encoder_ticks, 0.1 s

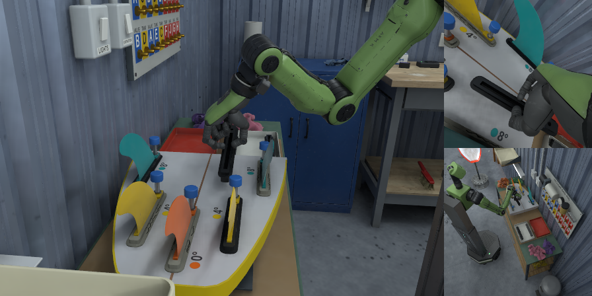R joints 22 22 102 -108 31, 506 -339 162, -25 1 -97, 75 -63 -20, 6, tips 18 31 108, 19 60 107, 6 45 63, -10 43 55. Torso joints 778. Base. Camera 978 338 485, -52 -77 -36, -83 55 1
2299,2299,3212,817,2399,6,18,31,108,19,60,107,6,45,63,-10,43,55,778,0,0,2048

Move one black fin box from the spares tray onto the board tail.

2281,2295,3197,852,2404,0,19,42,102,20,51,102,6,45,63,-10,43,56,778,0,0,2048
